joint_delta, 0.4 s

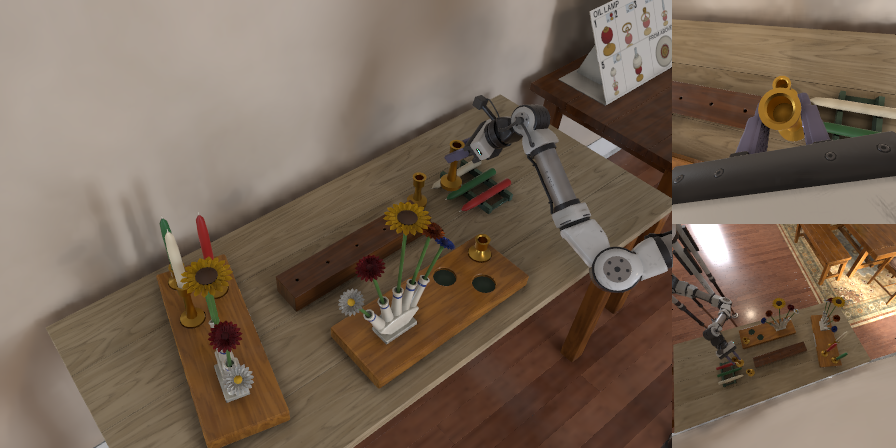R joints -68 61 60 99 144 83 -33, 854 292 200, 66 27 -70, 38 -92 0, 32. Torso joints 628. Base. Camera 56 1245 1202, 56 -42 -72, -60 -80 -1

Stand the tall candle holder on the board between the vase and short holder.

R353478471603444554553468 B500500500
